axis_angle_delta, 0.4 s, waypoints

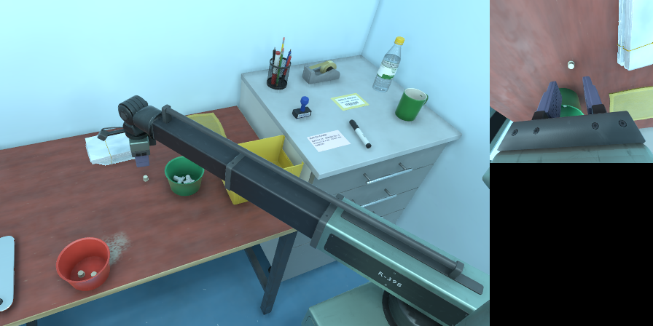R 776 439 853, 0 0 -100, 99 -12 0, 38. Base. Camera -54 516 1638, 63 -34 -70, -40 -91 8

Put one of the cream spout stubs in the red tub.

position: 0.0 0.0 -8.9
base: 0.0 0.0 0.0
